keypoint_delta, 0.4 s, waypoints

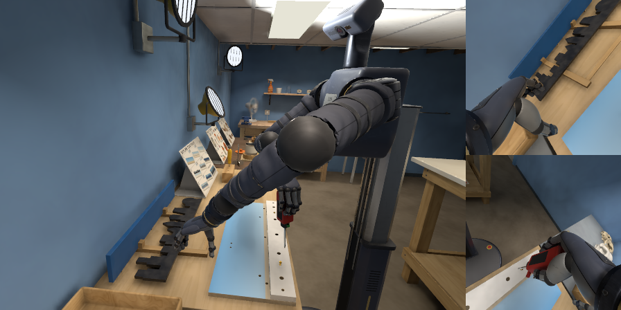R 192 372 719, 2 100 3, 42 1 -91, 36, tips 15 20 125, 21 71 125, 4 71 126, -13 71 122, -28 67 109. L -92 491 655, 0 100 0, 91 0 -42, 84, tips 15 3 124, 21 -96 125, 4 -96 125, -13 -97 122, -28 -97 106. Base. Camera 614, 1 27 96, 100 -4 0

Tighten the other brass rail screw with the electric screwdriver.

R498499486507500486494499513t499534488i499481495m501491497r500493498l500500500 L500500501t500501500i500500500m500500500r500500500l500501500 B500500500
